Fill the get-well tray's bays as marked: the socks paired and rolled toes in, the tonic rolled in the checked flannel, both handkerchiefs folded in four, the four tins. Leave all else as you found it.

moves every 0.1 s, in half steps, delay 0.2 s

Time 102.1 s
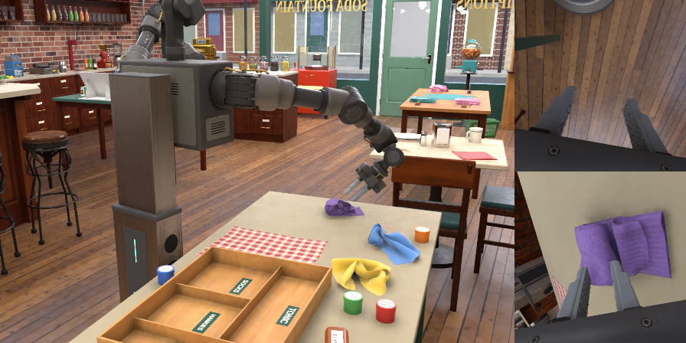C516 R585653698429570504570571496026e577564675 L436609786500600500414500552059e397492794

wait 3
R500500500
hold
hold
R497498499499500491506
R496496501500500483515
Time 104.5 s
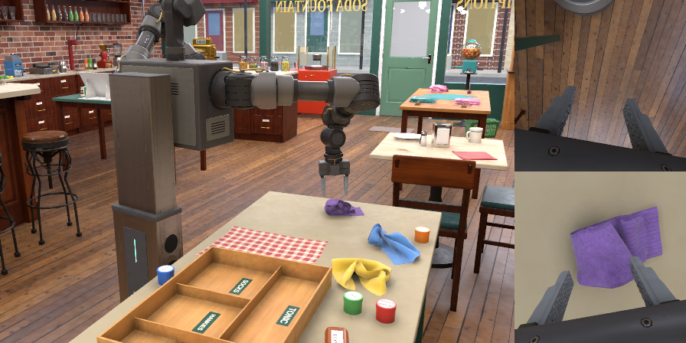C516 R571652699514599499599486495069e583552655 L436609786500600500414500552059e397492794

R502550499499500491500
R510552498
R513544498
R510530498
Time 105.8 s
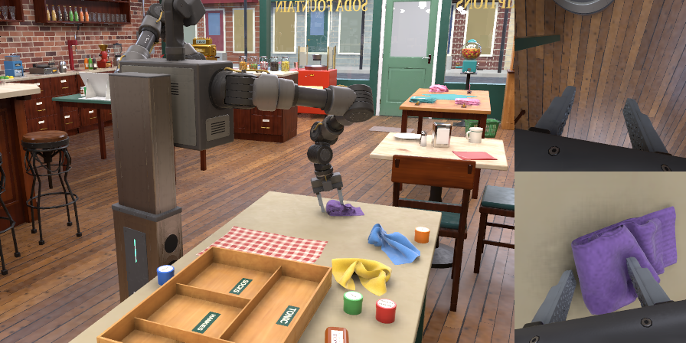C516 R571665699525597498597475495055e581561661 L436609786500600500414500552059e397492794

R504498499500500500490
R506500501500500500490
R506500501500500500490
R507500500500500500490
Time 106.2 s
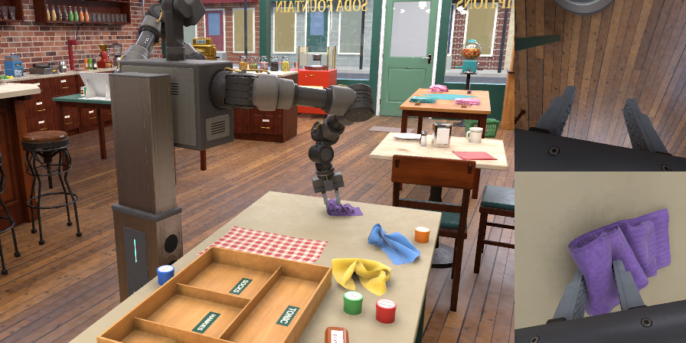C516 R572665699526597498597474495029e582560660 L436609786500600500414500552059e397492794

R506500498500500500493
R506502498
hold
hold
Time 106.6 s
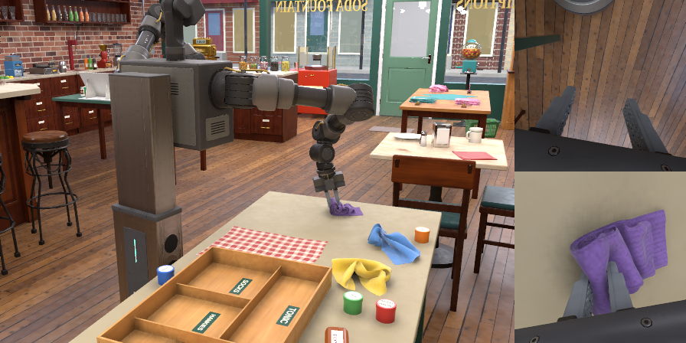C516 R573664699525597498597474495017e582560659 L436609786500600500414500552059e397492794

hold
R497496499501500504500
R492490498501500509500
R486482500501500516500
R480476502500500522500
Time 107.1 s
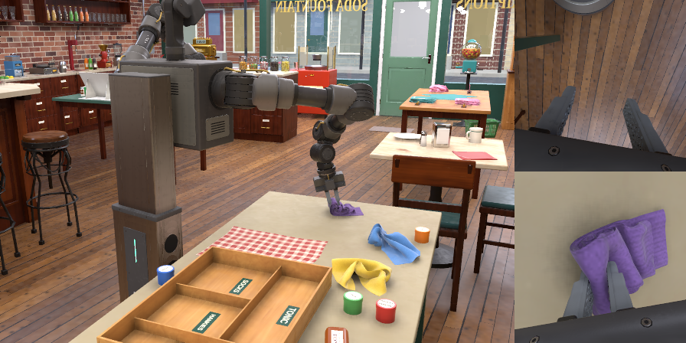C516 R573664699524597499597476495017e582559658 L436609786500600500414500552059e397492794

R477474502501500529500
R478478500501500533496
R481482501502502535508
R484486501501502536500
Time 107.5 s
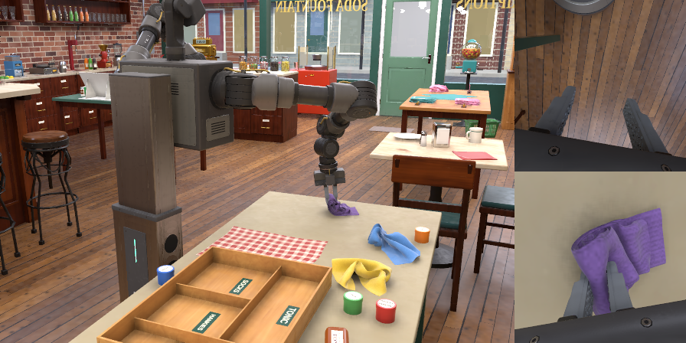C516 R569659699507600499600493495016e583556652 L436609786500600500414500552059e397492794

R484488501502500538500
R484490501502500538500
R486490500503500537500
R487490499502500538500
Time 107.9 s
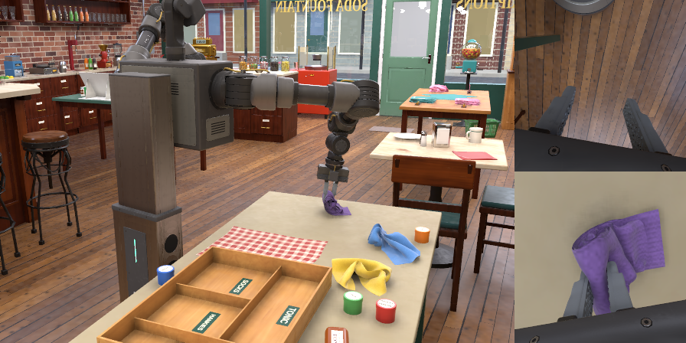C516 R566657699485599500599515494017e583555648 L436609786500600500414500552059e397492794

R488492501502500538500
R488494501502500538500
R493496500502500538500
R497496499502500538500
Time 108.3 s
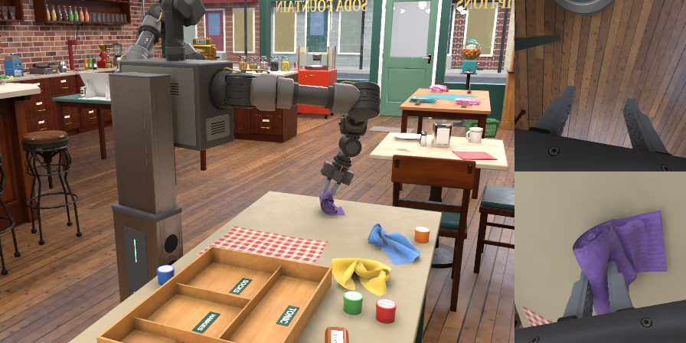C516 R563655699456590502590544495017e583558647 L436609786500600500414500552059e397492794

R502498499501500536500
R504500499501500536500
R512504499502500538500
R516506499502500535500
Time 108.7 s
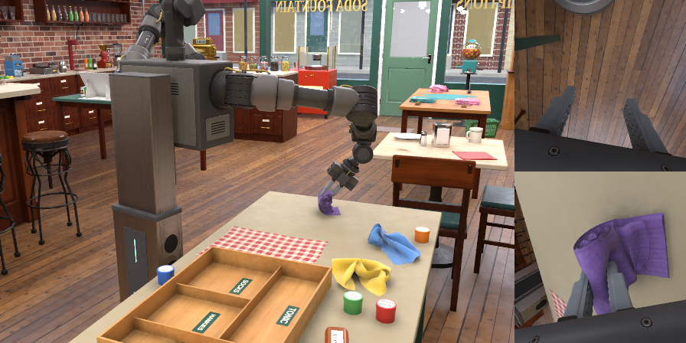C516 R562654699437578503577563495017e582561652 L436609786500600500414500552059e397492794

R523508501502500523500
R526510502501500512500
R529512499
R529514497499500498500
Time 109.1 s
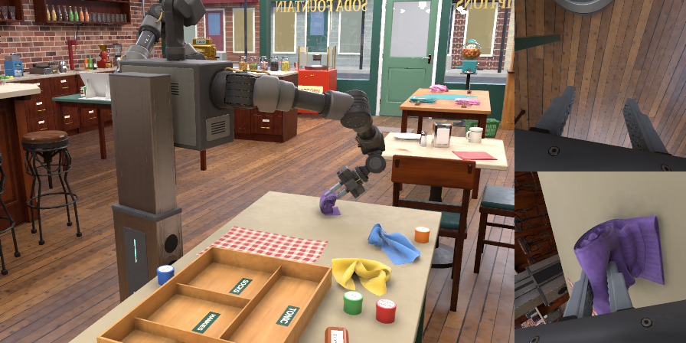C516 R567655699421561504561579497017e578568670 L436609786500600500414500552059e397492794

R530516498500500493500
R530518498499500488500
R526514499498500487500
R518510497499500488500
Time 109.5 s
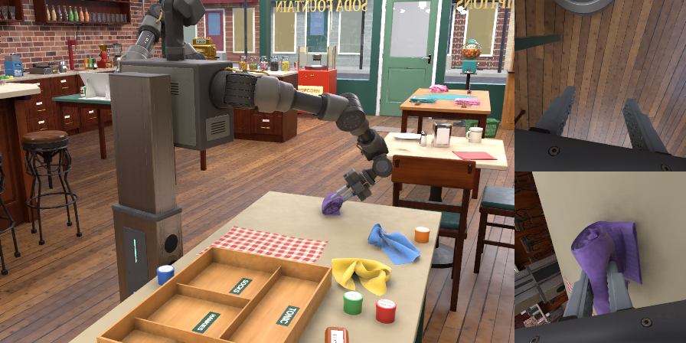C516 R572658699421562504562579497017e576570674 L436609786500600500414500552059e397492794

R509504499500500493500
R504502499
hold
R500500500
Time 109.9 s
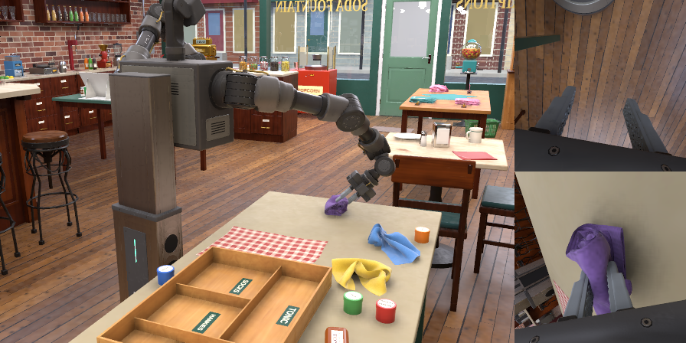C516 R576660699426567504567574496017e576570674 L436609786500600500414500552059e397492794

hold
R499502498501500497500
R497504499
R497506499499500496500
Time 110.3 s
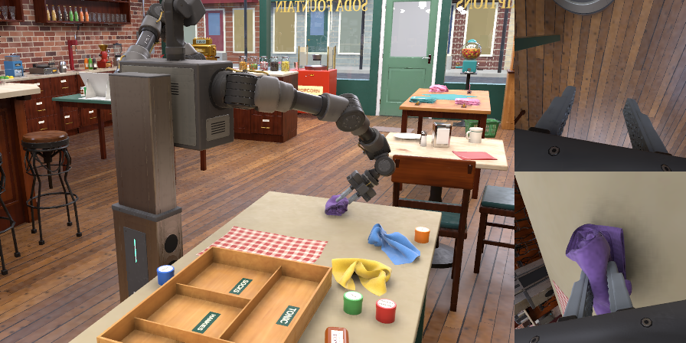C516 R576660699426568504567574496017e576570674 L436609786500600500414500552059e397492794

R498508501499500496500
R498508501499500496500
hold
hold
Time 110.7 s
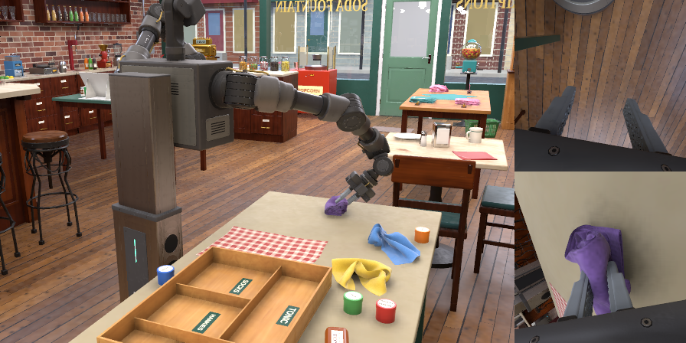C516 R576662699429570504570571496017e577570672 L436609786500600500414500552059e397492794

hold
R497498499500500500510
R494494499500500500517
R492492498
R493492500
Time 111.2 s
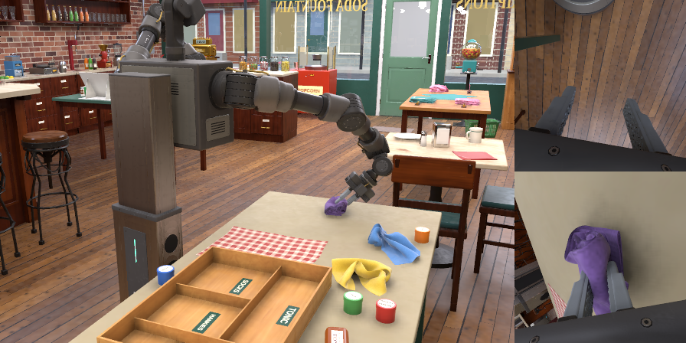C516 R575662699429570503570571496017e577569671 L436609786500600500414500552059e397492794

R498492501
R506490501
R514484500
R522478500
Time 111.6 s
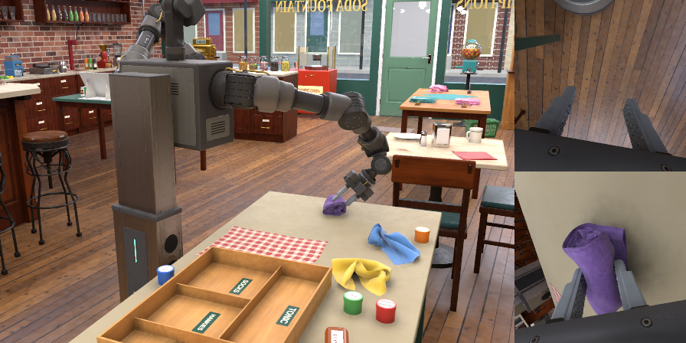C516 R574660699429570504570571496034e578568670 L436609786500600500414500552059e397492794

R526472499
R530470498
R526474499
R519480499
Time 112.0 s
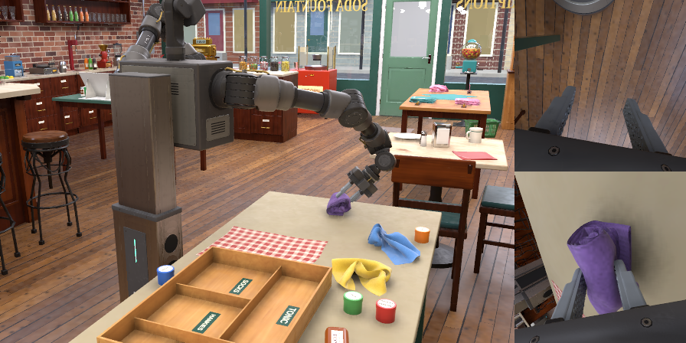C516 R579655699429570504570571496034e578565673 L436609786500600500414500552059e397492794

hold
hold
hold
R500500500
